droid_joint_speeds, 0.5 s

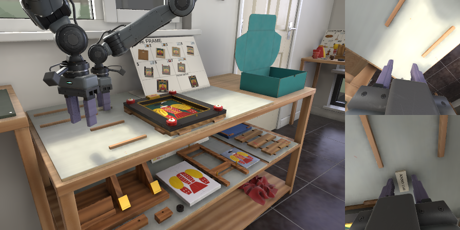R joints 34 -13 -27 30 -12 -65 -20, 520 -4 26, 0 0 -100, 86 -50 0, 45. L joints 47 50 -86 96 -61 -29 36, 369 271 92, 0 0 -100, -100 3 0, 46. Torso joints 625. Base. Camera -69 712 326, 35 -87 -36, -93 -37 -1

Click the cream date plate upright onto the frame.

[0.01, 0.00, 0.00, -0.02, 0.00, 0.01, 0.00, 0.88, 0.00, 0.00, 0.00, 0.00, 0.00, 0.00, 0.00, 0.51, 0.000, 0.000, 0.000, 0.000]
